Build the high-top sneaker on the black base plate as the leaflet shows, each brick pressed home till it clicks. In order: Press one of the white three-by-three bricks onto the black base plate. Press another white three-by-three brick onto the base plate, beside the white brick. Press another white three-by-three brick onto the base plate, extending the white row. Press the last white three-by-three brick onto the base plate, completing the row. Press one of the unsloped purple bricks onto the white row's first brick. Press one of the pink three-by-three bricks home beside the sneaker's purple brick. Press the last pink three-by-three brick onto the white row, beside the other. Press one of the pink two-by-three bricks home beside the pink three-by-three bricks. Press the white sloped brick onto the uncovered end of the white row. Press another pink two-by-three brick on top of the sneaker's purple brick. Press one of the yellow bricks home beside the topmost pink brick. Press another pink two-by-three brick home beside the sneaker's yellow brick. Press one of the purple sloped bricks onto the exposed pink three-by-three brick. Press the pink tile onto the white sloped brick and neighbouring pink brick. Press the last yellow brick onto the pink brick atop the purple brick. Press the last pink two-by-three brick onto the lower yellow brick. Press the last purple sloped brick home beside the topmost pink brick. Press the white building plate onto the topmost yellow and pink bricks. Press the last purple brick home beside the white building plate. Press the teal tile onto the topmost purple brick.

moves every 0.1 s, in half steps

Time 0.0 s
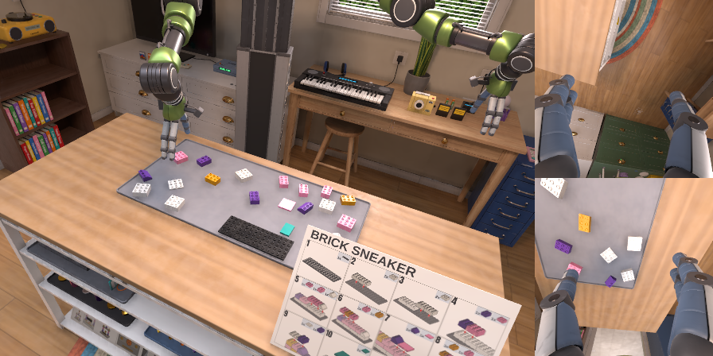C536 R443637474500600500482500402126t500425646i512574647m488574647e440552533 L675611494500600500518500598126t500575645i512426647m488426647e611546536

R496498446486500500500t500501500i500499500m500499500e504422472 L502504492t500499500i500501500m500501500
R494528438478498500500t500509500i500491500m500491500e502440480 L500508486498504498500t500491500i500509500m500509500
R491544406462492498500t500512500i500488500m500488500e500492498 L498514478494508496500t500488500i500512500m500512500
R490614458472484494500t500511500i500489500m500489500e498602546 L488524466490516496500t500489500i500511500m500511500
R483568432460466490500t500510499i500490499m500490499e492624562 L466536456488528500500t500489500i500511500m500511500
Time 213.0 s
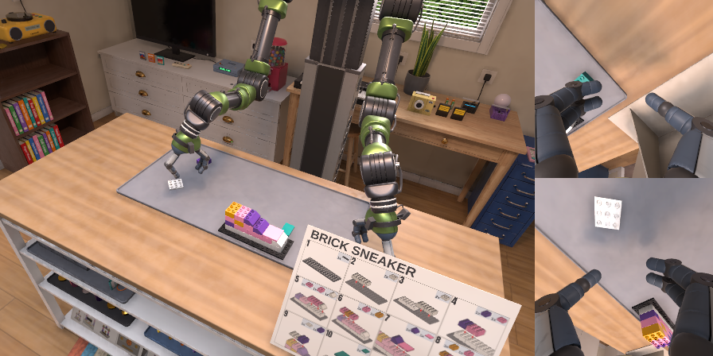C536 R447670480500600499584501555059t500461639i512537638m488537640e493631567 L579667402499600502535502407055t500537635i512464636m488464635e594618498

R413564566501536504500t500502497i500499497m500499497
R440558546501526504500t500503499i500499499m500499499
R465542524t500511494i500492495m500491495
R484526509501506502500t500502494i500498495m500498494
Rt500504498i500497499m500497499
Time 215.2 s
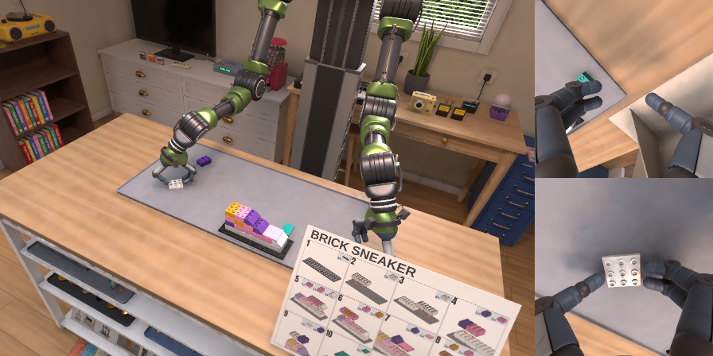C536 R433693492498600499594503535047t500468629i512531631m488531631e491632571 L579667402499600502535502407055t500537635i512464636m488464635e594618498

Rt500512500i500488500m500488500
R497508497t500512500i500488500m500488500
R497506497t500502499i500498499m500498499
Rt500503498i500497498m500497498
hold
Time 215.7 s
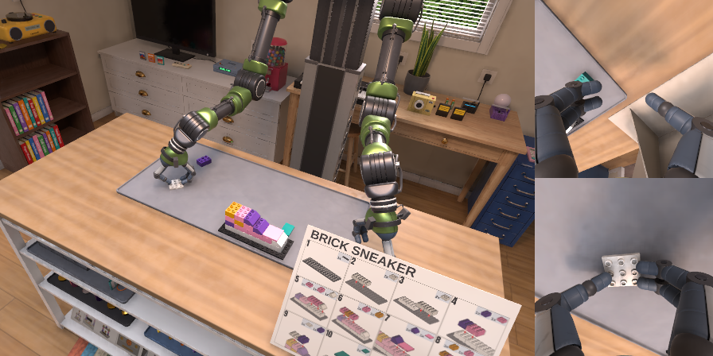C536 R433693492497600499594503535030t500476630i512523631m488523631e491632571 L579666402499600502535502407055t500537635i512464636m488464635e594618498

Rt500504499i500496499
hold
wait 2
R497504497
R497500497
R497494497
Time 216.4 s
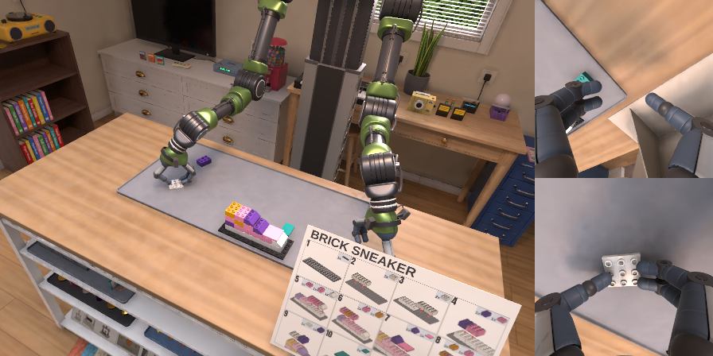C536 R433693492497600499594503535030t500476629i512523631m488524630e491632571 L579667402499600502535502407055t500537635i512464636m488464635e594618498

R499486496
R501476496
R506468492500496500500
R523454477500490500500
R543442461500482500500
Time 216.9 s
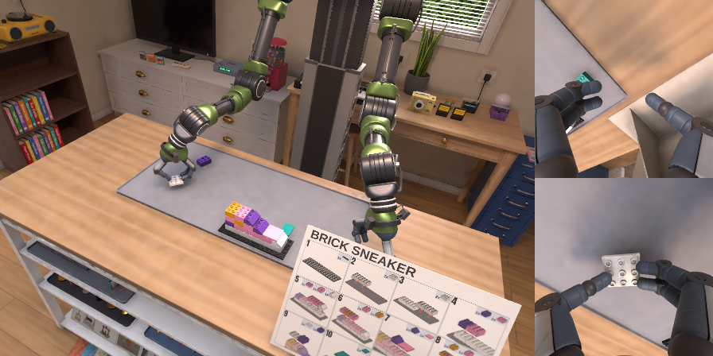C536 R434687491497600499593503537030t500476629i512523631m488523630e491632571 L579666402499600502535502407055t500537635i512464636m488464635e594618498

R564436440500474500500
R578436428500468500500
R588444421500464500500
R593450418500462500500
R597460415499462498500
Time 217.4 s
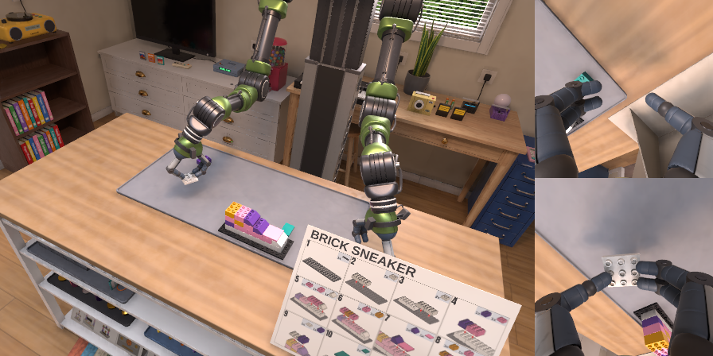C536 R448674479497600499584503554030t500476629i512523631m488523630e495631565 L579667402499600502535502407055t500537635i512464636m488464635e594618498

R596462413499462498500
R598468412499462498500
R598472412500462500500
R600476412499462498500
R598480412499462498500
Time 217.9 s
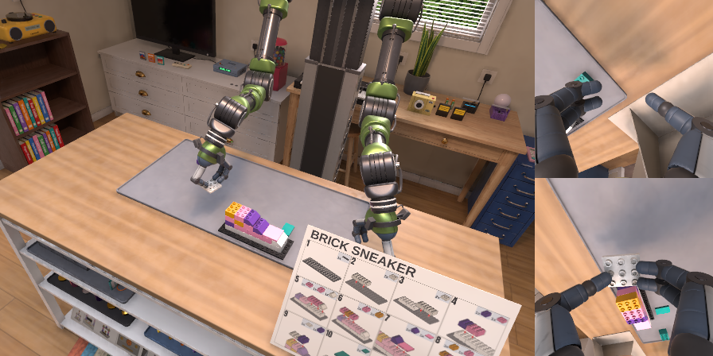C536 R469666461498600498566503575030t500476629i512523631m488523630e500625555 L579667402499600502535502407055t500537635i512464636m488464635e594618498

R595486415499464498500 L497504497
R586494422500468500500
R568504439500476500500
R546514458499484498500
R523522477t500504498m500498500
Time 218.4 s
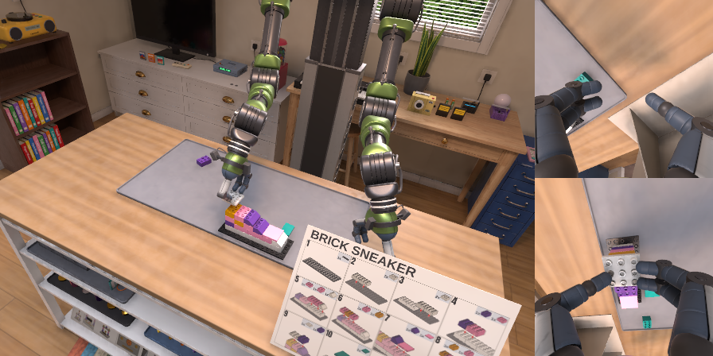C536 R488664445498600498547502588030t500476629i512523631m488523630e504618545 L579667402499600502535502407055t500537635i512464636m488464635e594618498

R507526488498496499500
R498524494
R497520497
hold
hold
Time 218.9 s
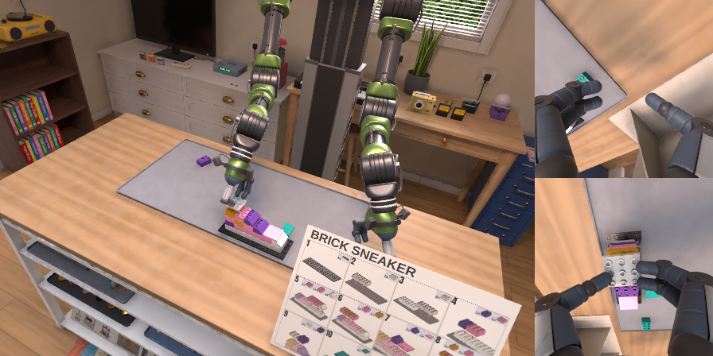C536 R489667444499600497545503589030t500476629i512523631m488523631e505618545 L579667402499600502535502407055t500537635i512464636m488464635e594618498

hold
hold
R498510494502500501500
R500516494
R500520494504502501500
R498518494
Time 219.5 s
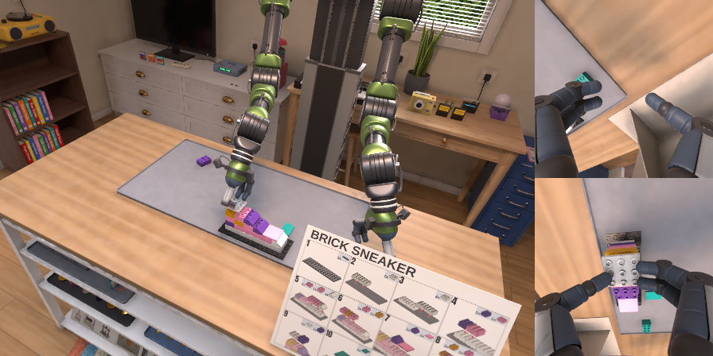C536 R489669444498600498545502589030t500476629i512523631m488523631e505617544 L579667402499600502535502407055t500537635i512464636m488464635e594618498

R498514494
R496512495
R497512497
R497514497
R499514498
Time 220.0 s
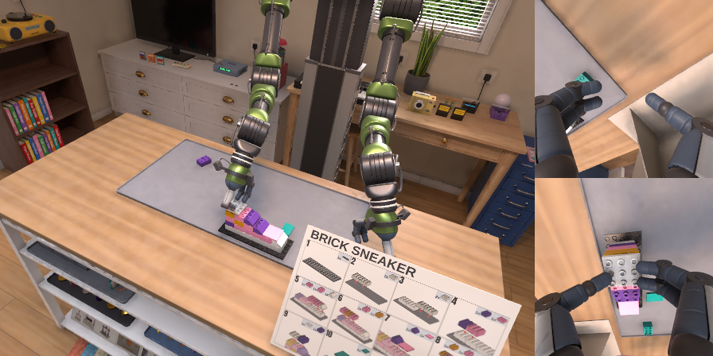C536 R490671444498600499546502589030t500476629i512523631m488524631e505617543 L579667402499600502535502407055t500537635i512464636m488464635e594618498

R499516498
R497524497
R495532495504500499500
R495540495
R497546497
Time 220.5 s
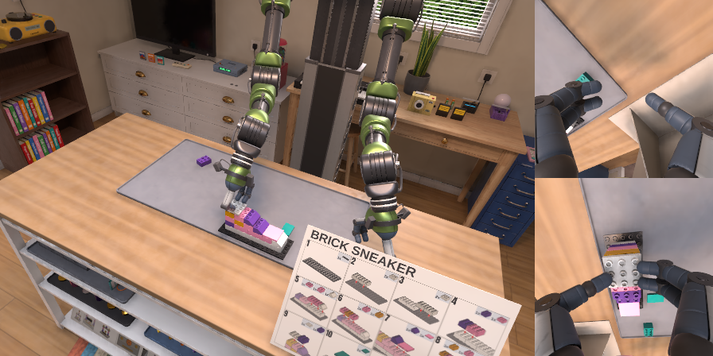C536 R489672444498600499546502589030t500477628i512524631m488525630e505616542 L579666403499600502535502407055t500537635i512464636m488464635e594617498

R498546499500500500500m500496499
R499538498
R498522501
R498506499
R498504499
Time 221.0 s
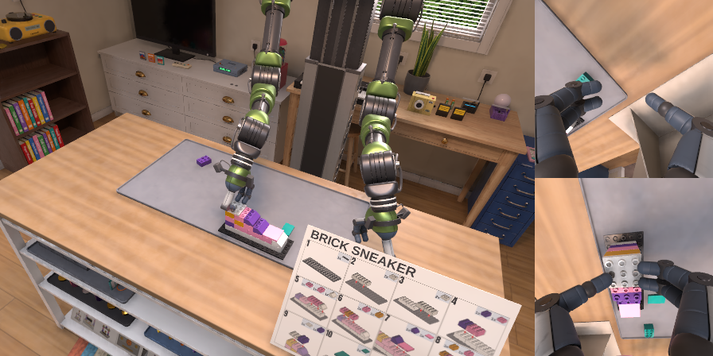C536 R489673444498600498546503589030t500477627i512525630m488525630e505616543 L579666403499600502535502407055t500537635i512464636m488464635e594617498

R498504499
hold
hold
hold
hold
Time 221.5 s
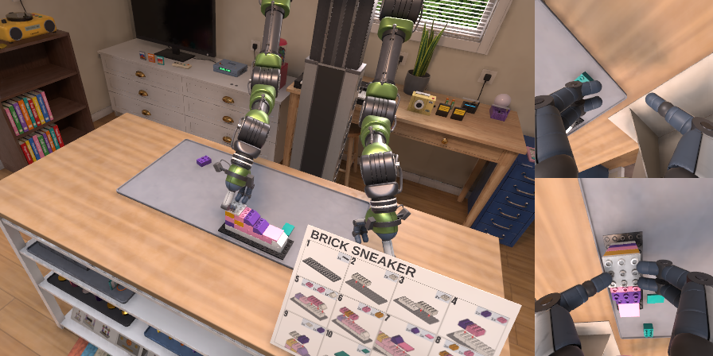C536 R489672444498600499546502589030t500477629i512524632m488524631e505617543 L579667402499600502535502407055t500537635i512464636m488464635e594618498

R497506497t500502500i500498499m500498500
R497504497t500501500i500501500m500501500
R497502497t500498500i500502500m500502500
R497502497t500497500i500503500m500503500
R499498496t500495500i500505500m500505500
R497494497t500493501i500507500m500506500 L496504499
R490486503i500506499 L486500508500502500500
R479476512500504500500t500495500 L471494521500506500500
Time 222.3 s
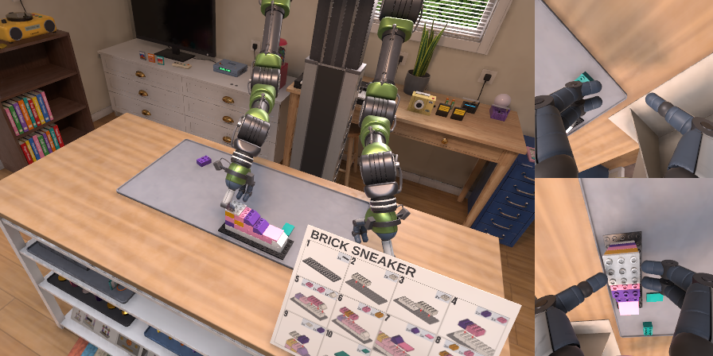C536 R489670444498600499546502589043t500470629i512530631m488530631e505617544 L579666403499600502535502406055t500537635i512464636m488464635e594618499

R448468537500512500500i500501499 L443492549502512499500
R418464563500520500500 L417494575502518499500
R389468587500528500500 L393498599500524500500
R375474602500532500500 L380502613500528500500
R366482608502534499500 L373504619500530500500
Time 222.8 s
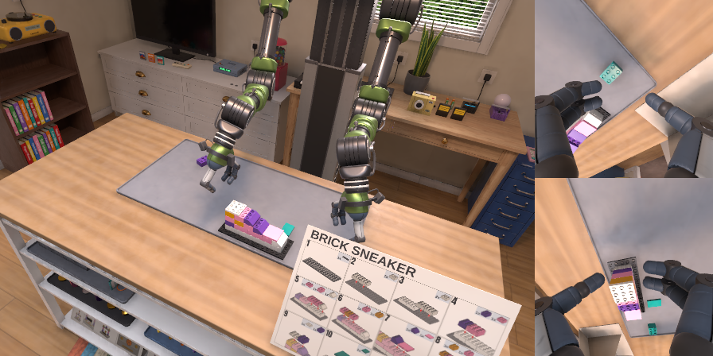C536 R476663455498600498556503583047t500467629i512532631m488531631e500624553 L565665416499600502525502403055t500537635i512464636m488464635e590626510

R365488611502536499500t500500501 L374508621502530499500
R362494609502538499500 L373510619502532499500
R364496609500540500500 L373512619502534499500
R364498609500540500500 L373512619502536499500
R365500611500542500500 L374512621502536501500
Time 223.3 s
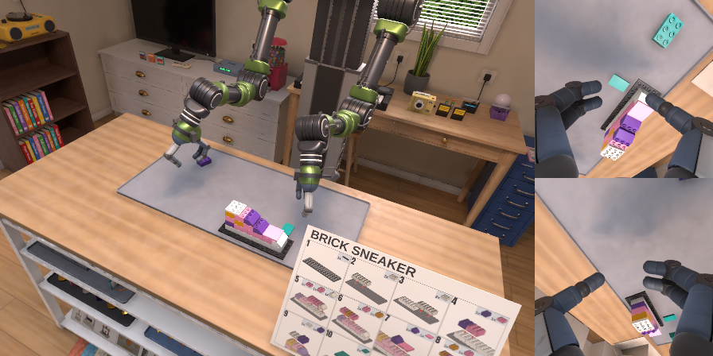C536 R445660481498600498578503563047t500467630i512532631m488531631e492630566 L536666444501600502499502400055t500537635i512464636m488464635e585632525

R365502611502542499500 L374512621502536501500
R365504611502542501500 L373514619502536501500
R365506611502542501500 L373514619500536500500
R365506611501542502500 L375516618500536500500
R364506609501542502500 L376516620501536502500
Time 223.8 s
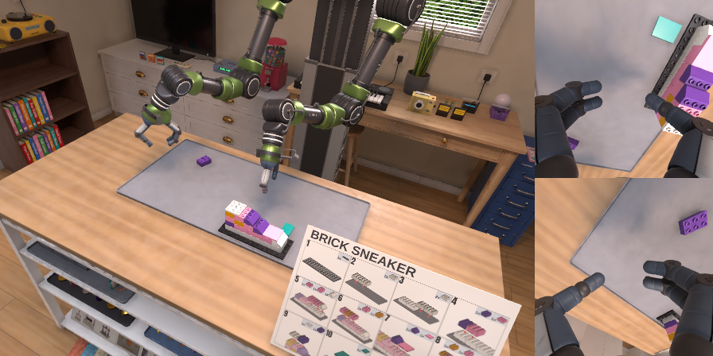C536 R420660502498600499592502539047t500467630i512532631m488531631e484632573 L513667467501600502476502403055t500537635i512464636m488464635e579633535

R364508609501542502500 L376516620502536501500
R365510611502542501500 L376516620502534501500
R365510611501540502500 L375518618502534501500
R367510610501540502500 L375518618502534501500
R367512610501538502500 L376520620502532501500
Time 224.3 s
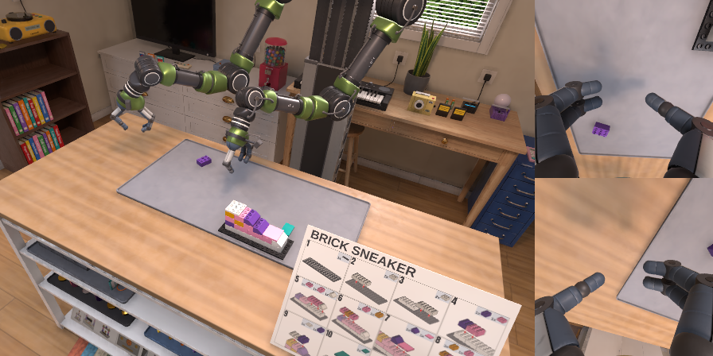C536 R389662529498600500600502508047t500467630i512532631m488531631e473629578 L484671495502600502450503413055t500537635i512464636m488464635e568630541

R366514608501538502500 L376520620501532502500
R366516608501536502500 L375524618501530502500
R373518604501534502500 L382526612501528502500
R383520595501530502500 L392526603501524502500
R410522573501524502500 L418526579501518502500
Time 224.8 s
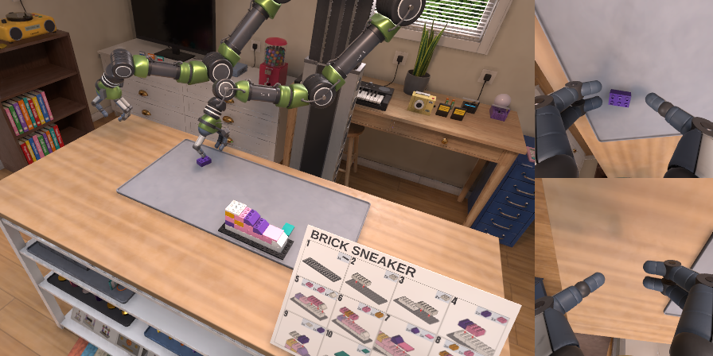C536 R362665551498600500598502482047t500467630i512532631m488531631e457621582 L459675520502600501433503426055t500537635i512464636m488464635e553621547

R439520548501516502500 L444524553501512502500
R467514524 L472518527
hold
R496504499
L497504497
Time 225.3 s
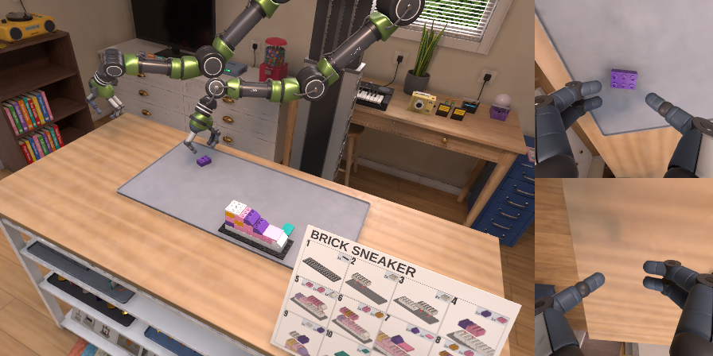C536 R354667558497600500597503475047t500467630i512532631m488531631e451617583 L452678527502600501429502429055t500537635i512464636m488464635e547617549

hold
hold
hold
L501518498500502500500
L502534499499502502500
